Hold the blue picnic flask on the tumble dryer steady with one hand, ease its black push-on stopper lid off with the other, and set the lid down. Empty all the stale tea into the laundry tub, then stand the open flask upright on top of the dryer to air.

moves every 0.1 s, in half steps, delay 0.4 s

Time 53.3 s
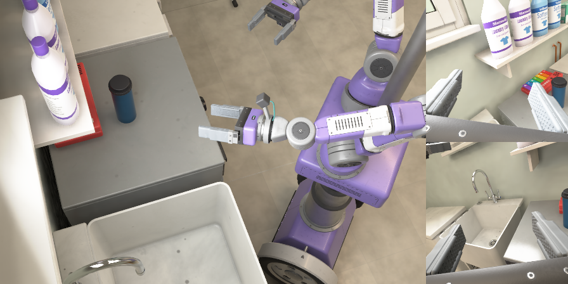C560 R546827530435513425426513566094e631765552 L502783425404515525529542586094e632764417

hold
L497506503
L494514510502502500500
L488528519504502499500
L479544530504504499500
L471562540505506497500
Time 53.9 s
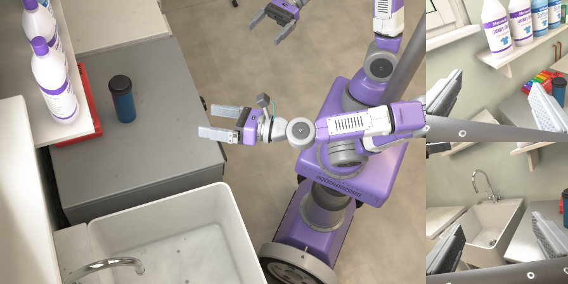C560 R546826530435513425426513566094e631765552 L502784425404515525529542586094e632764417

L465576548507506496500
L462582551508508498500
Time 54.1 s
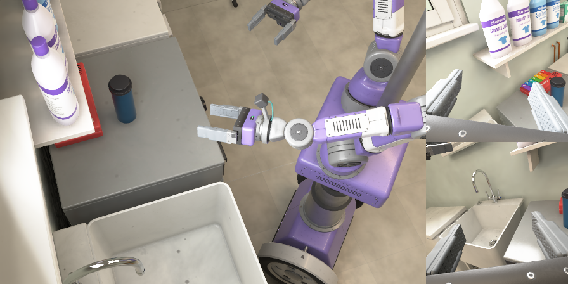C560 R546826530435513425426513566094e631765552 L501787427404515526530540587094e630764416

L462582551508508498500
L463580551509506496500
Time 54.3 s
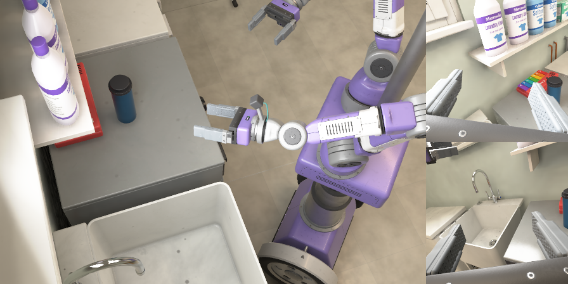C560 R546826530435513425426513566094e631765552 L497795433406515529533538587094e625762417

L464580553509506496500
L464582553508508498500
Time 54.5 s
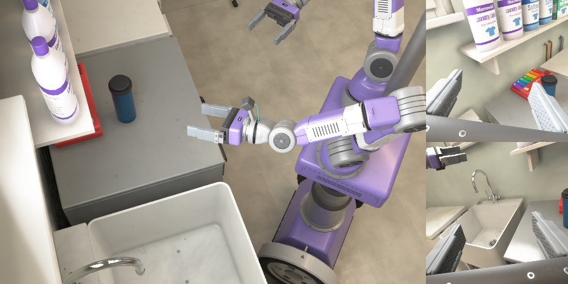C560 R546827531435513425426513566094e631765552 L492805439407515533536535587094e615759419

L462582553508508498500
L462582551508508498500
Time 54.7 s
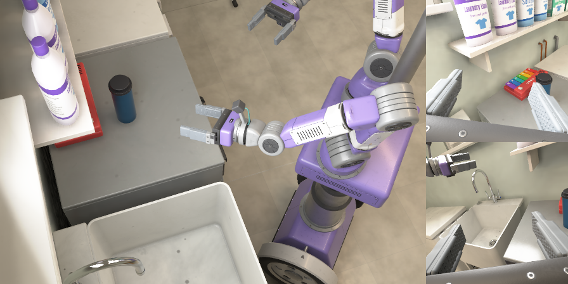C560 R546826530435513425426513566094e631765552 L488814445408516535538531587094e604758418

L464580553507508496500
L464580555507508496500
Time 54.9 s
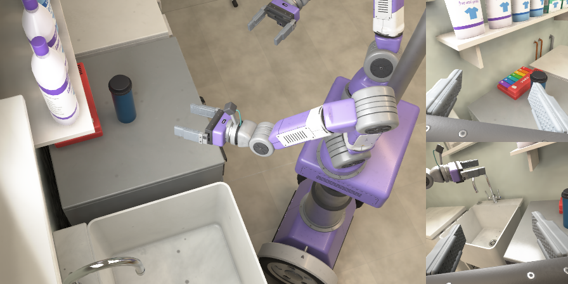C560 R546826531435513425426513566094e631765552 L485821449409515538541529587094e592760415

L464580555510508498500
L464582553510508498500
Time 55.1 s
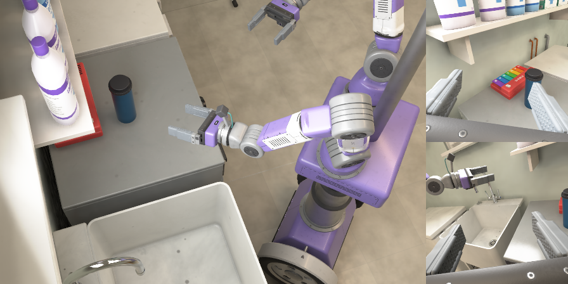C560 R546827530435513425426513566094e631765552 L480832456410515541544525586094e579764413

L463582551507506496500
L463582551507506496500
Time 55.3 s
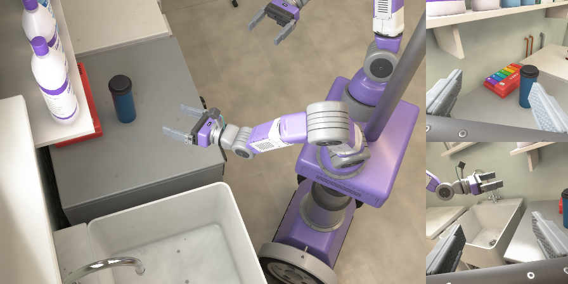C560 R546826531435513425426513566094e631765552 L476841463412515545547522586094e566769412

L464580553507508496500
L464580553509508496500
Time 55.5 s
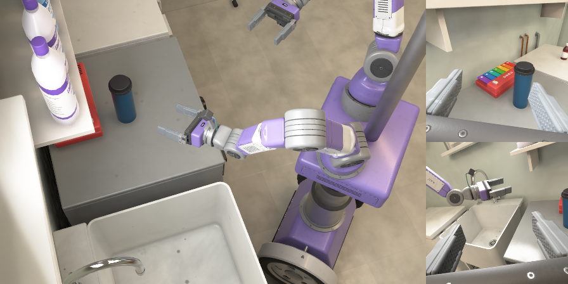C560 R546827530435513425426513566094e631765552 L471850469413514548550518585094e555777412

L464580553510508498500
L464580553508508498500e445592520
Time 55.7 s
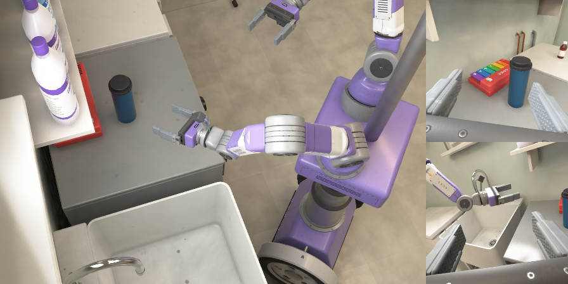C560 R546826531435513425426513566094e631765552 L467860474415514550552515584094e545785414

L464580553507508496500e454592522
L463580551507506496500
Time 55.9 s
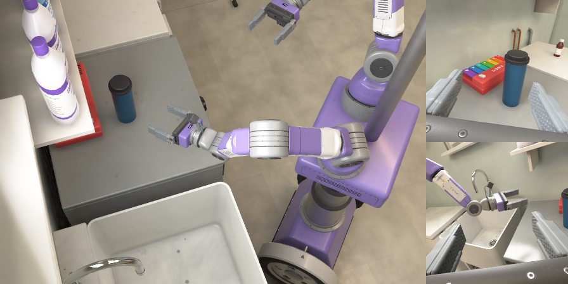C560 R546827530435513425426513566094e631765552 L463869480416513553555511583094e538795416

L463580551507506496500
L467574548507508496500
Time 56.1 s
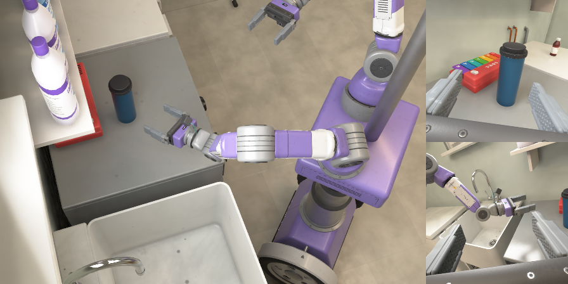C560 R546827530435513425426513566094e631765552 L459878486418512556557508581094e531805419

L471562540507506496500
L479546530506504499500
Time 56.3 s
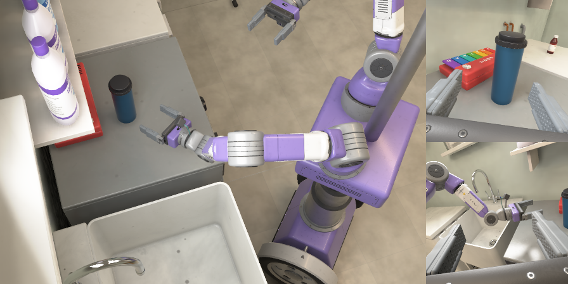C560 R546827530435513425426513566094e631765552 L456884491419512558559506581094e527815422

L486528518
L492514508502502500500
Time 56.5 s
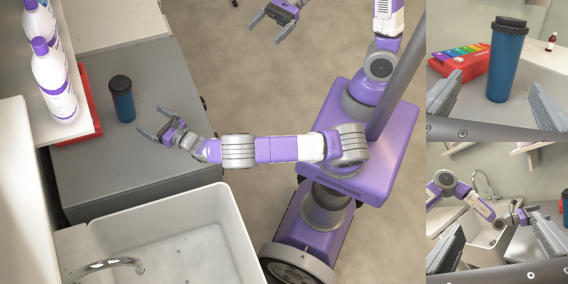C560 R546827531435513425426513566094e631765552 L452893496421511561561503579094e524825426

hold
hold
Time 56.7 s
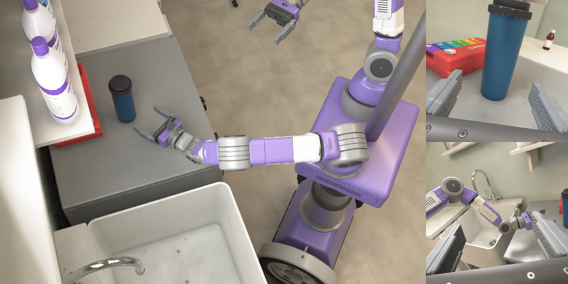C560 R546827530435513425426513566094e631765552 L449900500423510562563500578094e523832429

hold
hold
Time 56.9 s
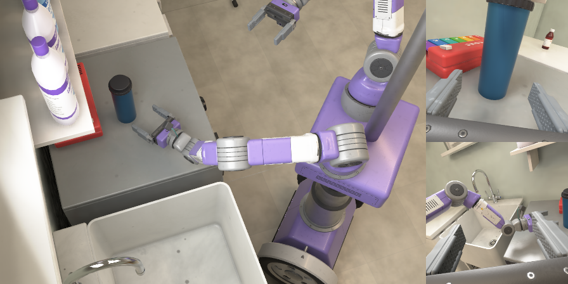C560 R546826531435513425426513566094e631765552 L449901501423510563563500577094e523834430

L493500506
L485502512
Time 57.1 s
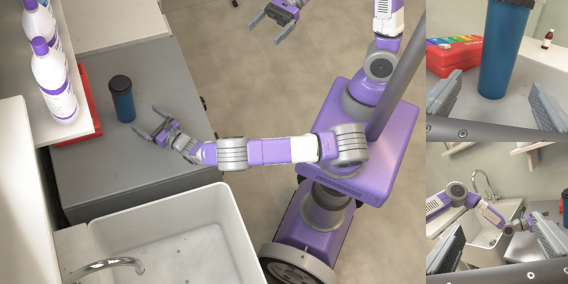C560 R546826530435513425426513566094e631765552 L449901501423510563563500577094e523835430

L473504523
L461506533
L453508541
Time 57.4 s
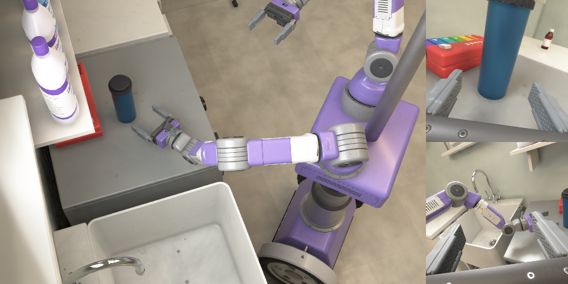C560 R546826530435513425426513566094e631765552 L448901501423510563563500577094e522835430

L447510545498498499500
L445510545
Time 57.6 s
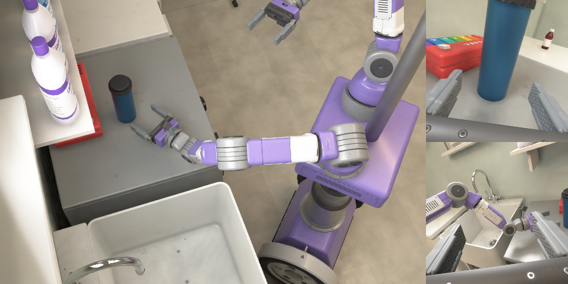C560 R546827530435513425426513566094e631765552 L445901504423510563563500577094e522837432

L449508542
L457506534
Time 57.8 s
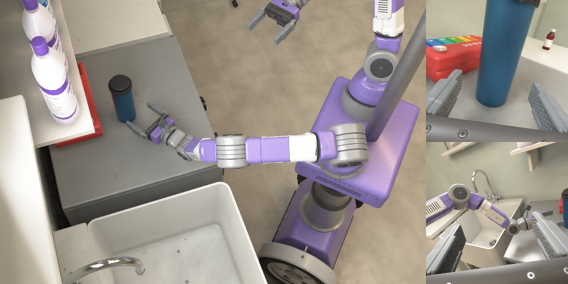C560 R546827530435513425426513566094e631765552 L440902508423510563563500577094e522841437

L467506525
L478504518
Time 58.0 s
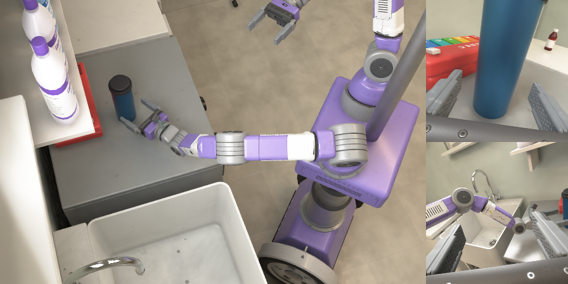C560 R546827530435513425426513566094e631765552 L435903512423511563563500578094e523846443

L485502512500500500460
L489502507500500500460
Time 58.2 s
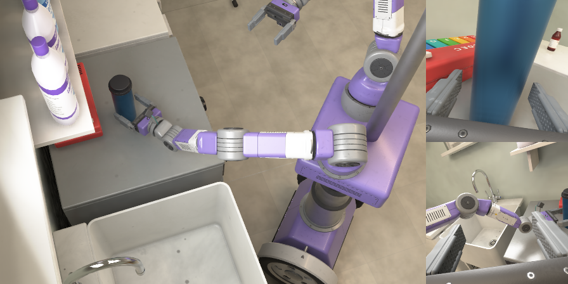C560 R546827531435513425426513566094e631765552 L430904517423511563563500578094e524851449

L495500503500500500460
L499500502
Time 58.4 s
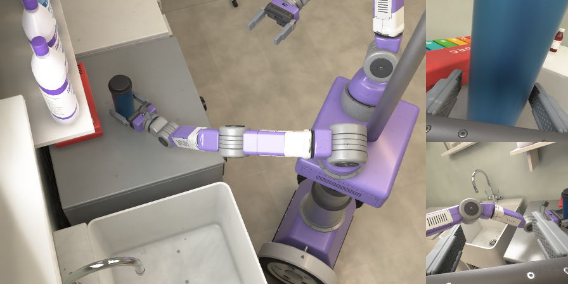C560 R546827531435513425426513566094e631765552 L427904519423511563563500578094e525855453

L500500500500500500460
L500500500500500500460
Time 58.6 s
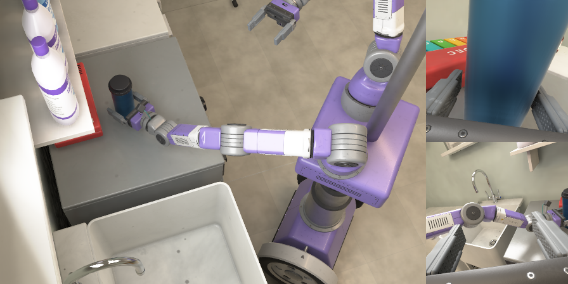C560 R546827531435513425426513566094e631765552 L425904520423511563563500578094e527858455

L500500500500500500490
L500500500500500500490
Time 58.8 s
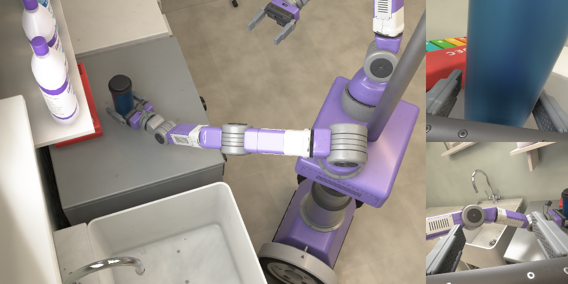C560 R546827531435513425426513566094e631765552 L425904521423511563563500578084e527858455

L500500500500500500490
hold
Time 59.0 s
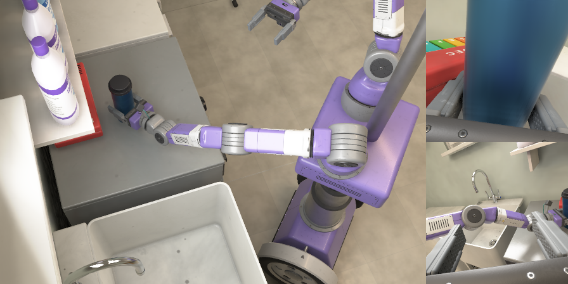C560 R546827531435513425426513566094e631765552 L425904521423511563563500578076e527858455

hold
hold
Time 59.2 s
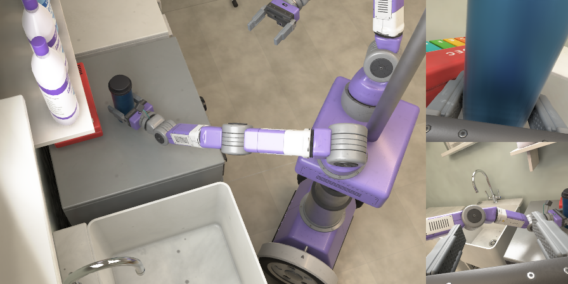C560 R546827530435513425426513566094e631765552 L425904521423511563563500578076e527858455

hold
R491504498501502498500 L504492499
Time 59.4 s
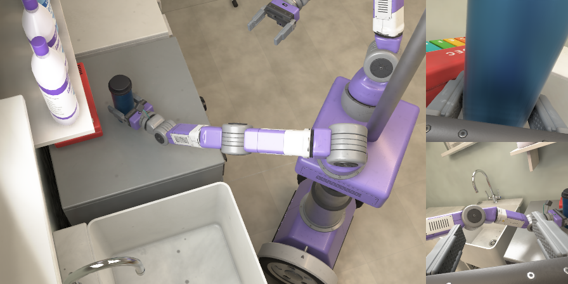C560 R546827530435513425426513566094e631765552 L425904521423511563563500578076e527858455

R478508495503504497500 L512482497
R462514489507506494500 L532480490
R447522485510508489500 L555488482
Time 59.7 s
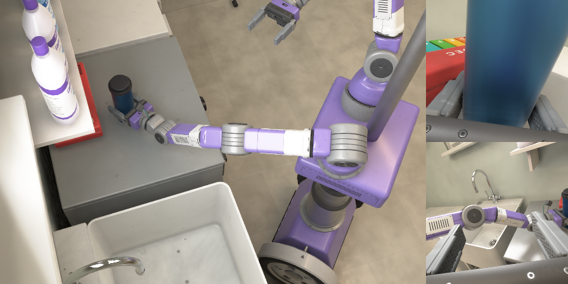C560 R546827531435513425426513566094e631765552 L425904521423511563563500578076e527858455

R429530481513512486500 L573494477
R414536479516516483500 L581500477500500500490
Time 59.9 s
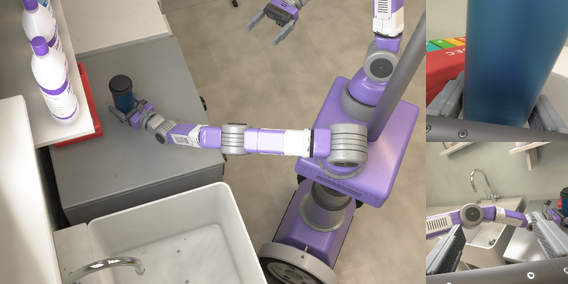C560 R543827530434514426427514567094e630765552 L426903521423511563563500578076e525854453

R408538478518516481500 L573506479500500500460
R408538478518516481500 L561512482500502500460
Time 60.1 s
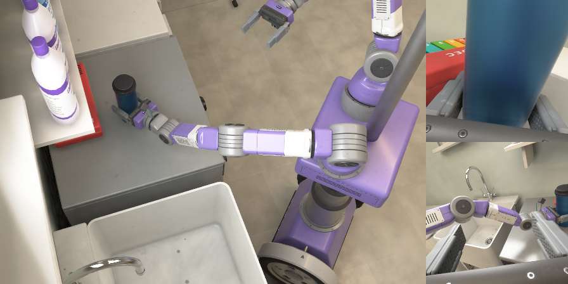C560 R536831528432521429431514571094e626766551 L434901518423511562563500578078e523847447

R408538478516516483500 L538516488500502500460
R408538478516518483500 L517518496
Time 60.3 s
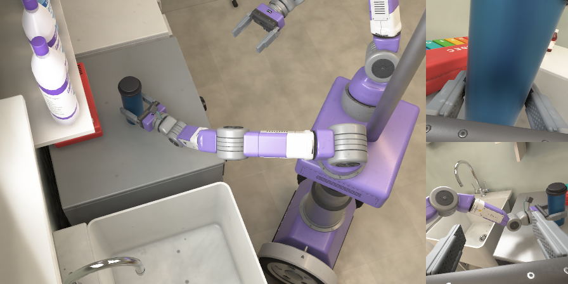C560 R528834526431528434434514574094e621766550 L441901516422511562562500578078e522841441

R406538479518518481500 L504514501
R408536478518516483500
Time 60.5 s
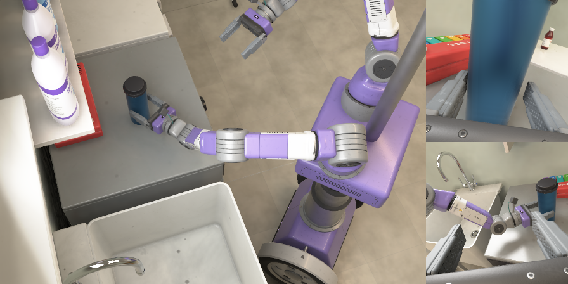C560 R515839523429539441441513580094e615767548 L449902513423511562563500578079e522839438

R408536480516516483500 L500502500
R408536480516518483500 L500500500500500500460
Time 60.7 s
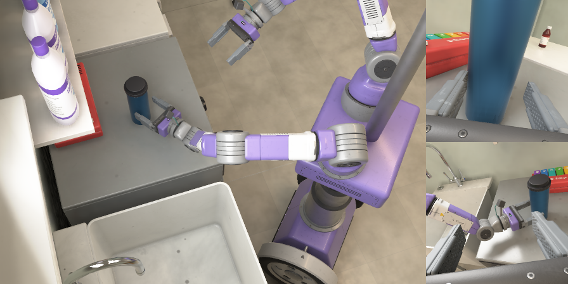C560 R508842521429545447446512583094e608769545 L450904513423511563563500578080e522839437

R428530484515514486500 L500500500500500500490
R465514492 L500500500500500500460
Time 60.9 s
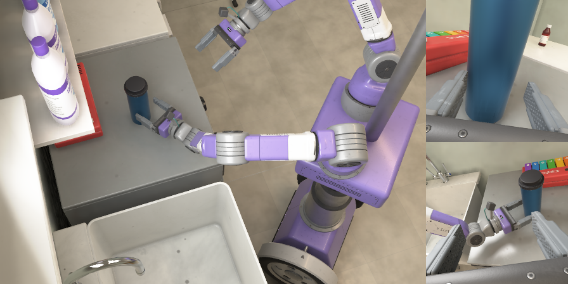C560 R495847518430555456452510587094e600772540 L450904513423511563563500578063e522840437

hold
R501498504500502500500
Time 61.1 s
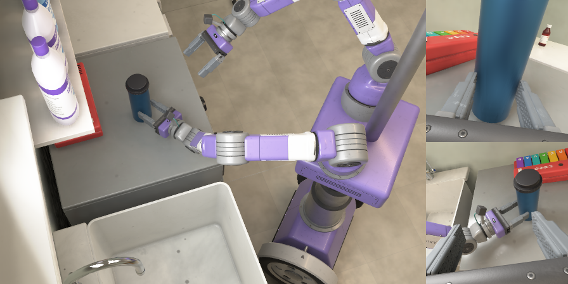C560 R485851516431562463458507591094e591776533 L450904513423511563563500578039e522840437

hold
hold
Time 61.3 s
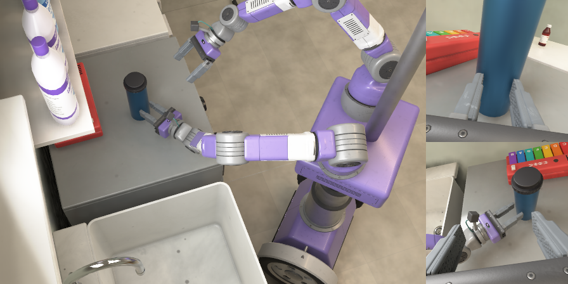C560 R483853515432564466460506591094e588778528 L450905513423511563563500578035e522840437

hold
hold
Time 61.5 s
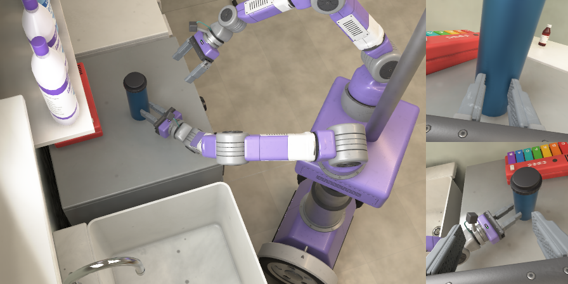C560 R483852516431564466460506592094e588778528 L450904513423511563563500578039e522840437

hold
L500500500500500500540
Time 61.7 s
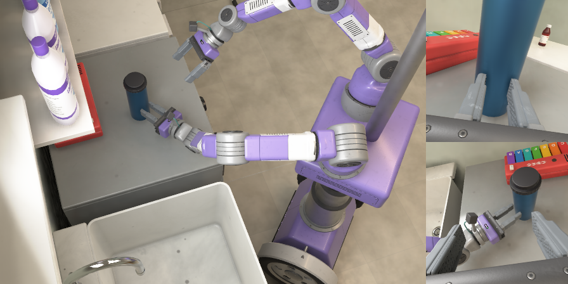C560 R482852515431564466460506592094e588778528 L450904513423511563563500578010e522840437

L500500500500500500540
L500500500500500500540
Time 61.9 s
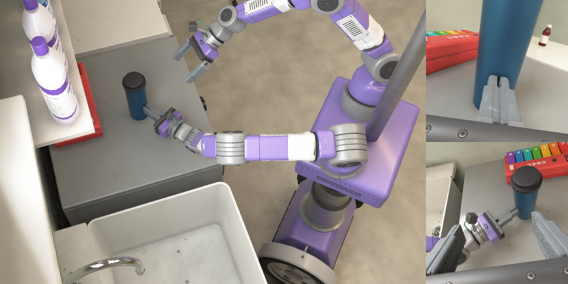C560 R483852516431564466460506592094e588778528 L450904513423511563563500578000e522840437

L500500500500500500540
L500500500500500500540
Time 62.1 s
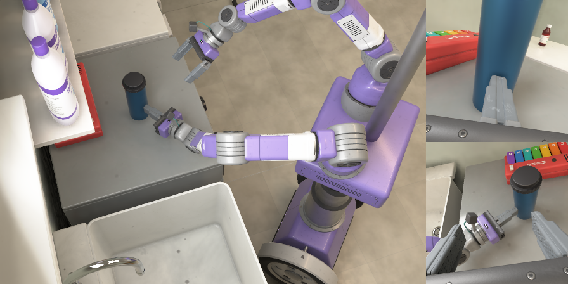C560 R483852515431564466460506592094e588778528 L450904513423511563563500578000e522840437

L500500500500500500540
L500500500500500500540
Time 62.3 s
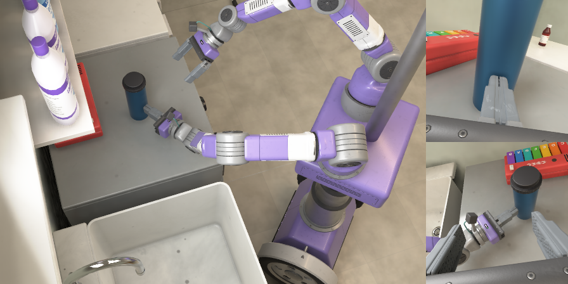C560 R483852516431564466461506592094e588778528 L450904513423511563563500578022e522840437

L500500500500500500536
hold
